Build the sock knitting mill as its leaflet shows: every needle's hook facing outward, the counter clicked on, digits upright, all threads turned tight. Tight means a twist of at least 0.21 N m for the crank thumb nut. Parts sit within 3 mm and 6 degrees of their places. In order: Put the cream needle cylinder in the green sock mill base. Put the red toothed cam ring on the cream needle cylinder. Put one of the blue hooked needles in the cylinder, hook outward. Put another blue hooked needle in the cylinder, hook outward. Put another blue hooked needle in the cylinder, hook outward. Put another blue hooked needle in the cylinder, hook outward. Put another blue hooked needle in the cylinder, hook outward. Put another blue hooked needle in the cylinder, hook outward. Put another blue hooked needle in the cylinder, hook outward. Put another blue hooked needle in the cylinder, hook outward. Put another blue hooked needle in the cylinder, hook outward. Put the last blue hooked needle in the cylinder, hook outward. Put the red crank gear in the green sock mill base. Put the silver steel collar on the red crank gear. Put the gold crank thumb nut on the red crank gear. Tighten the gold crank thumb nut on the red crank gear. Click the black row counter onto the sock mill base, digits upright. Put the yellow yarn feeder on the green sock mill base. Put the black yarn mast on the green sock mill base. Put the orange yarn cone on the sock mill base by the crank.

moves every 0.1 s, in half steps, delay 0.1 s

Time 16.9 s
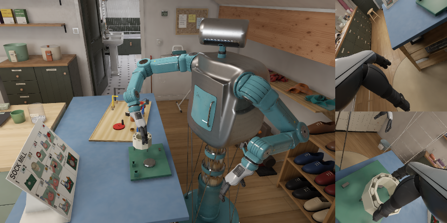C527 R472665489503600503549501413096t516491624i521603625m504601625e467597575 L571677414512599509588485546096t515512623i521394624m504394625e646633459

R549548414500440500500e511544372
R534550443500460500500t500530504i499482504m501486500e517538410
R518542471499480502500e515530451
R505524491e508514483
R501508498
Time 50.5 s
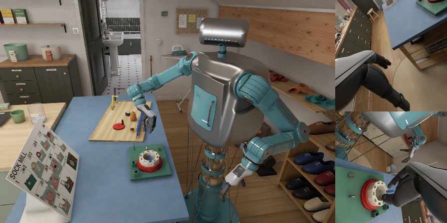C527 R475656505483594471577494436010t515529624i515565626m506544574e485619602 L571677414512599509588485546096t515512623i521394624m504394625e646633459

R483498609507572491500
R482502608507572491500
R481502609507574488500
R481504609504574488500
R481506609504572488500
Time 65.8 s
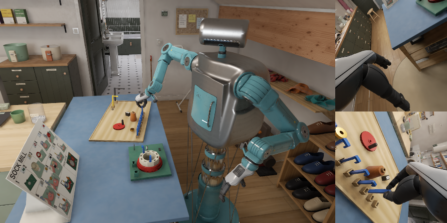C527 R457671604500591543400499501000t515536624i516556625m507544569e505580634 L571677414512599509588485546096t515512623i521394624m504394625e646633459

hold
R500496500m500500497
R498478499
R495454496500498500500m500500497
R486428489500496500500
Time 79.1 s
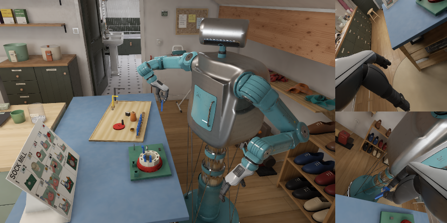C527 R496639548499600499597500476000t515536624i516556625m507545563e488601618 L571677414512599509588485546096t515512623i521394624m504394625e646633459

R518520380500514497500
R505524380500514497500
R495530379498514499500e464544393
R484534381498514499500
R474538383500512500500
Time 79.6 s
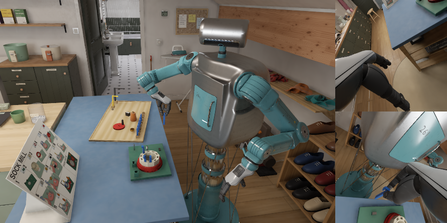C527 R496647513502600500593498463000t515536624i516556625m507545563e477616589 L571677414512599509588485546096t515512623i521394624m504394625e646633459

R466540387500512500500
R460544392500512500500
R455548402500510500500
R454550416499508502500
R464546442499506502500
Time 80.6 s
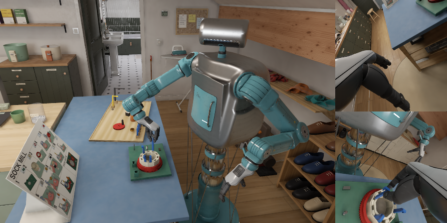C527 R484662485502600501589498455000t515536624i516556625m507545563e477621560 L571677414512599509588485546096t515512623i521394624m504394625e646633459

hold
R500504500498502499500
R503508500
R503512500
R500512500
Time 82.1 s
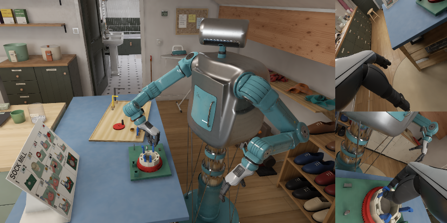C527 R484670485503600500589498454000t516536624i516556625m507545563e479624560 L571677414512599509588485546096t515512623i521394624m504394625e646633459

R500510500
R500510500
R501510498
hold
R500504500
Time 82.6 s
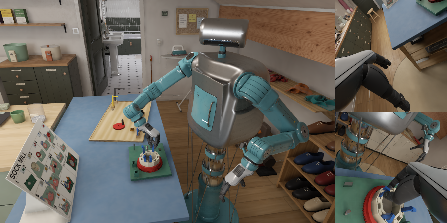C527 R484672485503600500589497454000t515536624i516556625m507545563e479625560 L571677414512599509588486546096t515512623i521394624m504394625e646633459

R500500500
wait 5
R500500500t501507498i501493498
R500498500t500501500i500499500
Rt500499500i500501500
Rt500498500i500501500
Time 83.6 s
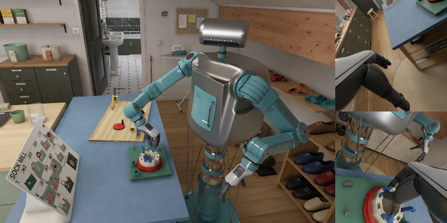C527 R484672485503600500589498454001t515535624i516557626m507545563e479625560 L571677414512599509588485546096t515512623i521394624m504394625e646633459

Rt500498500i500502500
R500496500t500498500i499502500
R500478500t500498500i499503500
R498460503500502500500m500499503
R495450513500510500500t501496500i500505499m500500504
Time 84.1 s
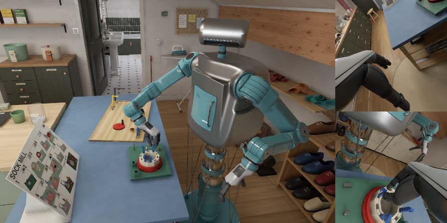C527 R484666486503600500588498453005t515532624i515561626m507544565e478624561 L571677414512599509588485546096t515512623i521394624m504394625e646633459

R492450529500522500500m500497506
R486460557501544498500t500497500m500499507
R477472581501562498500t500499500
R473482596501572498500m499501504
R474488599501576498500
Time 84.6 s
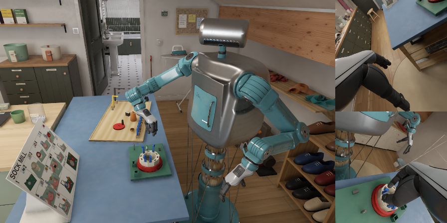C527 R479658502503600500560498420010t515529624i516565625m507543572e479622586 L571677414512599509588486546096t515512623i521394624m504394625e646633459

R474494602501576498500m500501502
R472498600501576498500
R472500600501576498500
R474502599501576498500
R474506599501576498500
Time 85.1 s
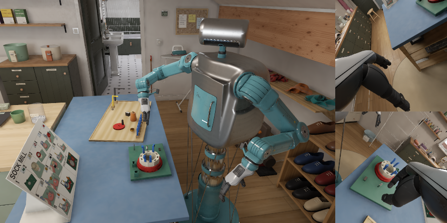C527 R472657529503600498493499400010t515529624i516565625m507544574e494608621 L571677414512599509588486546096t515512623i521394624m504394625e646633459

R472508600501578498500
R471508602501578498500
R474510599500576500500
R475512597500574500500
R476514596500574497500e524430508
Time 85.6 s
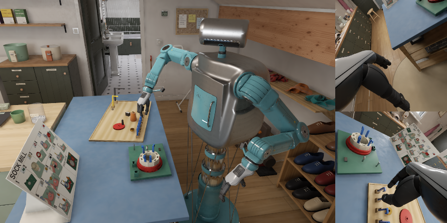C527 R465660555502600497430499428010t515529624i516565625m507544574e505577633 L571677414512599509588486546096t515512623i521394624m504394625e646633459

R474518599498576499500
R471522599500576500500
R473530596500574500500
R475536590500570500500
R482538565500552500500
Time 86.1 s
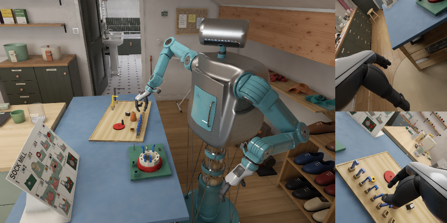C527 R458667581501600495401500487010t515529624i516565625m507544574e509571635 L571677414512599509588486546096t515512623i521394624m504394625e646633459

R489538540500532500500
R494524518500516500500
hold
R500502500
hold
hold
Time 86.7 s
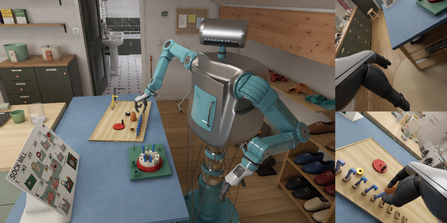C527 R457672586500600494400500502010t515529624i516565625m507544574e508575635 L571677414512599509588485546096t515512623i521394624m504394625e646633459

R499512502502498501500
R497526500t500502500
R497534500t500505500i500497500
R499532502
R500520500t500504500i500497500
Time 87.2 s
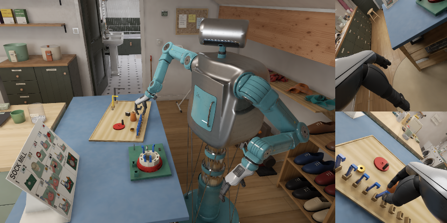C527 R456678586500600495400500502006t515532624i516563625m507544574e507580635 L571677414512599509588485546096t515512623i521394624m504394625e646633459

R500508500t500504500i500497500
Rt500504500i500497500
R500498500t500504500i500496500
R500484500t499504500i500496500
R500470500t500501500i500499500
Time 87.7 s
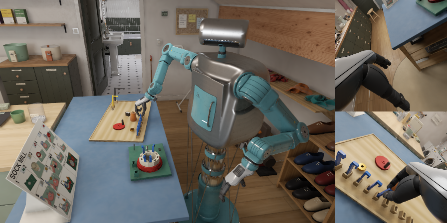C527 R456678586500600495400500502000t515537625i516559626m507544574e507580635 L571677414512599509588485546096t515512623i521394624m504394625e646633459

R500464500t501506498i501495498m500500498
R501464498t502511496i502490496m500500497
R500478500t501513495i502489496m500500497
R500492500i502488496m500500497
Rm500500497
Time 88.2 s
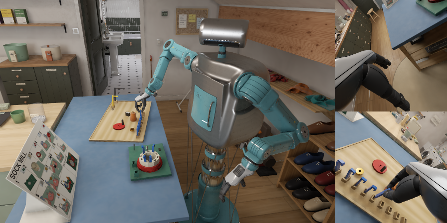C527 R457671586499600495400500502000t515539624i516558625m507544570e509574635 L571677414512599509588485546096t515512623i521394624m504394625e646633459

Rm500500497
R500498500m500500497
R500482500
R497464498502498501500m500500497
R484472482506490502500
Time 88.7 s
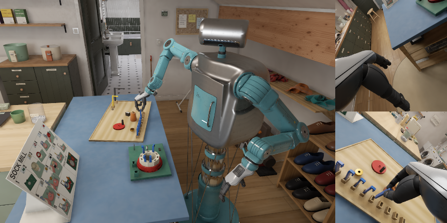C527 R456666586499600496400499500000t515539624i516558625m507544566e510571635 L571677414512599509588486546096t515512623i521394624m504394625e646633459

R468496463509482505500t502512496m500500497
R449518435515472507500
R434526413521464509500
R434524396524462508500m500501498
R445518386525460504500
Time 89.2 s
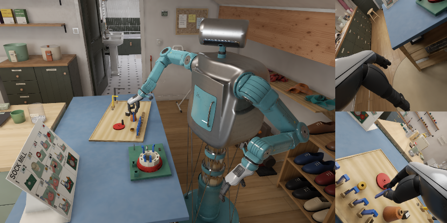C527 R442671568493599510403496475000t516538624i516558625m507545564e500594630 L571677414512599509588485546096t515512623i521394624m504394625e646633459

R457514380522458497500e441598423
R469510374521456493500e438574411
R484504371519452489500
R501502372515450487500
R514498374511446483500
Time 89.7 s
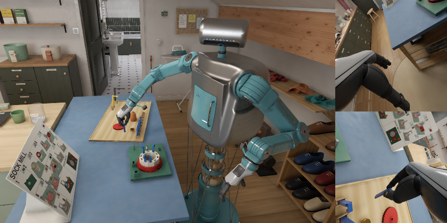C527 R436673535493597525422510438000t516539624i516558625m507545562e485614606 L571677414512599509588485546096t515512623i521394624m504394625e646633459

R525492377505444481500
R537486381500440480500
R547484384498438480500
R553480389494438482500
R558474393490436484500
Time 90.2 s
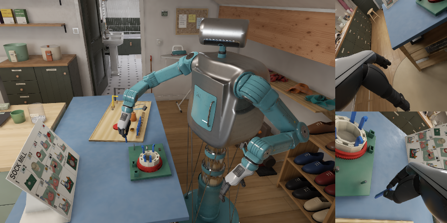C527 R448669501497598522476520405000t516539624i516558625m507545562e476616584 L571677414512599509588485546096t515512623i521394624m504394625e646633459

R563470397484436485500
R568468400481436485500
R570464407479436488500
R568464416477440490500e497498439
R557472433478452493500
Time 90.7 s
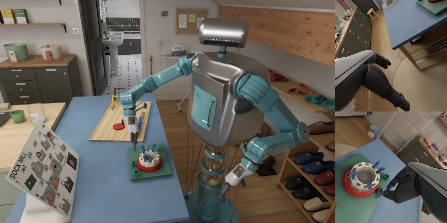C527 R466660475501600503533502406000t516539624i516558625m507545562e474616565 L571677414512599509588485546096t515512623i521394624m504394625e646633459

R543486455484464495500
R523510477490480497500
R508532493
R501530498
R500512500
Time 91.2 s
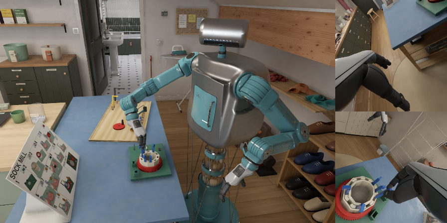C527 R470663470503600496545496411000t516539624i516558625m507545562e475619560 L571677414512599509588485546096t515512623i521394624m504394625e646633459

hold
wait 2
R496500502500498500500
R495500503499496502500
R496504502
R499508502
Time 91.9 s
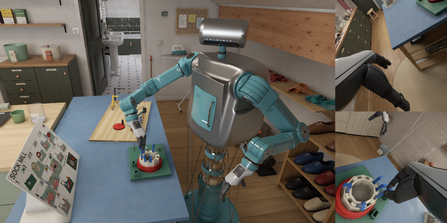C527 R470663471502600496546496411000t516539624i516558625m507545562e475619561 L571677414512599509588485546096t515512623i521394624m504394625e646633459

R500512500
R500512500
R500512500
R500512500
R500512500
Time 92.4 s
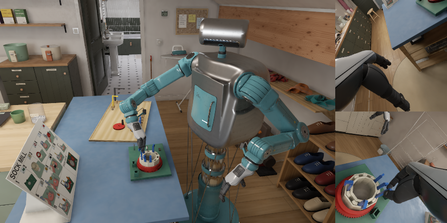C527 R470666471502600496546496411000t516539624i516558625m507545562e476621560 L571677414512599509588485546096t515512623i521394624m504394625e646633459

R499512502
R499512502
R500512500
R500512500
R500512500
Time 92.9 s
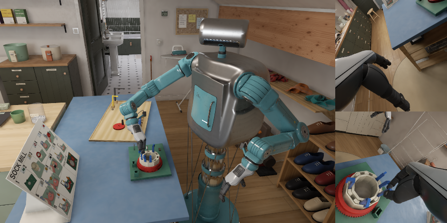C527 R470670471502600496546496411000t516539624i516558625m507545562e477622560 L571677414512599509588485546096t515512623i521394624m504394625e646633459

R500510500
R500510500
R500510500t503511496
R500508500
hold
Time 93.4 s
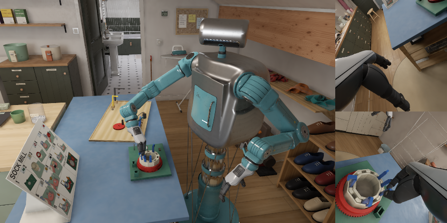C527 R470672471502600496546496411000t516538624i516558625m507545562e478623560 L571677414512599509588485546096t515512623i521394624m504394625e646633459

hold
R500500500t501508497i501492497
R500498500t500502499i500498499
Rt500499500i500501500
Rt500499500i500501500
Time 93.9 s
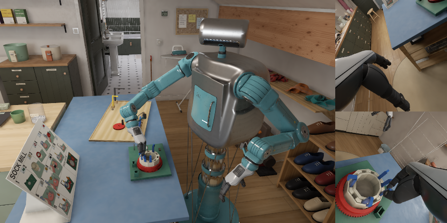C527 R470672471502600496546496411000t516537624i516559625m507545562e478623560 L571677414512599509588485546096t515512623i521394624m504394625e646633459

Rt500498500i500502500
R500496500
R500474500
R500452500t500497500m500499503
R500442500m500499504
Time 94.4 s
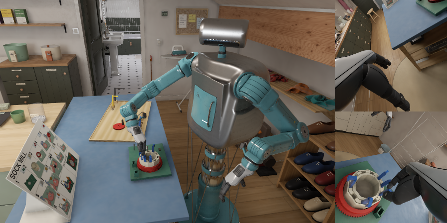C527 R470669471502600496546496411003t516535624i516561625m507545562e476621560 L571677414512599509588485546096t515512623i521394624m504394625e646633459

R500448500t499497500m500499508
R500466500m499500505
hold
Rm500500502
Rm500500502
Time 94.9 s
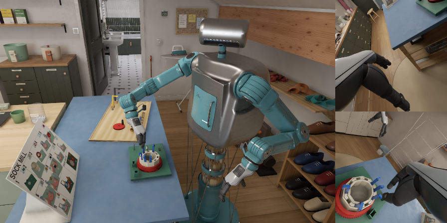C527 R470660471502600496546496411006t515532624i516561625m506544571e475618561 L571677414512599509588485546096t515512623i521394624m504394625e646633459

Rm500500502
Rm500500502 B498496506
Rm500500502 B494489516
Rm500500502 B491480527
B487472538
Rm500500501 B484465548
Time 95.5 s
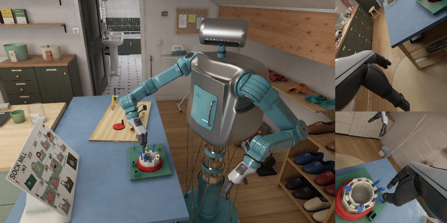C527 R473660471502600496551496414006t515532624i516561625m506544573e472618561 L577677420511599510585485551096t515512623i521394624m504394625e651633473

B482459556
B480454563
B479450569
B478446574
B477444576
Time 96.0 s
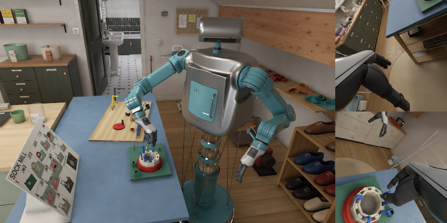C527 R484660475503600497570496429005t515532624i516561625m506544574e461618562 L598677451508599512570486570096t515512623i521394624m504394625e657633522

B477444576
B477445575
B478448573
B479451568
B481455562
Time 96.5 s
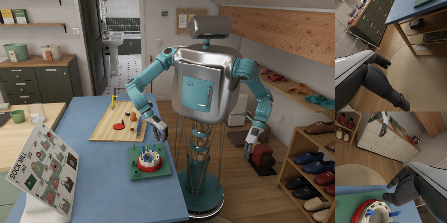C527 R496660484504600498588496452005t515532624i516561625m506544574e450618560 L612677493504599514547486587096t515512623i521394624m504394625e648633576

B483460555
B485467546
B488474536
B491482526
B495490515
